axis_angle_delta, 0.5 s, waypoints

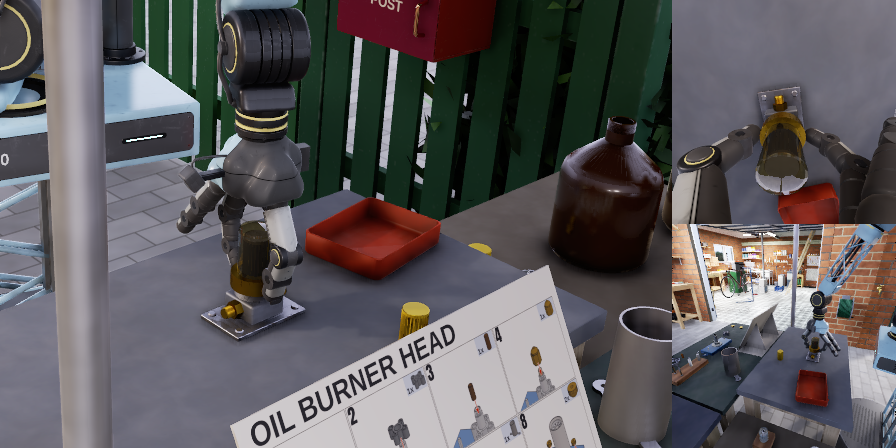R 463 165 64, 0 0 -100, -100 -2 0, 58, tips 0 -43 176, 30 125 157, 0 38 178, -30 125 157. Camera 1458 -407 688, -74 51 -44, 54 84 7

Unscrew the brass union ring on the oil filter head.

position: 0.0 -0.1 0.0; rotation: 0.03 0.01 1.00 8.3; gripper: 3.7; thumb: 0.0 3.4 -1.0; index: 0.0 -1.0 0.8; middle: 0.0 -4.7 -1.9; ring: 0.0 -1.1 0.8
